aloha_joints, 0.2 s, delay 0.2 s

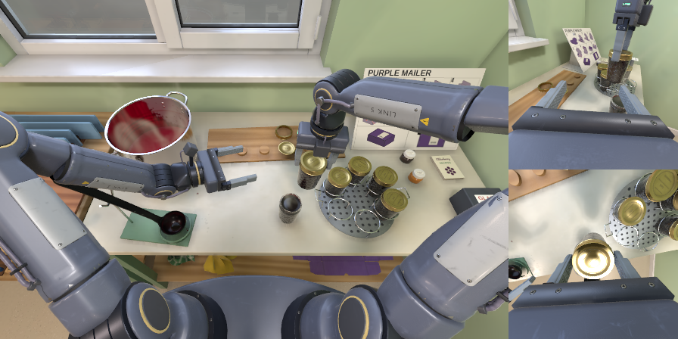R joints 12 26 34 102 144 -68 46, 437 -156 238, 0 1 -100, -15 -99 -1, 73. L joints 27 43 23 122 90 46 10, 452 25 214, 36 -92 -15, -93 -36 0, 96. Torso joints 572. Base. Head 0 54. Camera 46 0 756, 58 0 -82, 0 -100 0
[0.476, 0.753, 0.393, 2.128, 1.570, 0.798, 0.182, 0.87, 0.206, 0.449, 0.592, 1.786, 2.519, -1.181, 0.804, 0.66, 0.572, 0.000, 0.000, 0.000, -0.001, 0.951]

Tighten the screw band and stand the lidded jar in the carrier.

[0.476, 0.754, 0.393, 2.128, 1.570, 0.797, 0.182, 0.87, 0.520, 0.308, 0.615, 1.924, 2.533, -1.074, 0.192, 0.58, 0.572, 0.000, 0.000, 0.000, 0.002, 0.950]
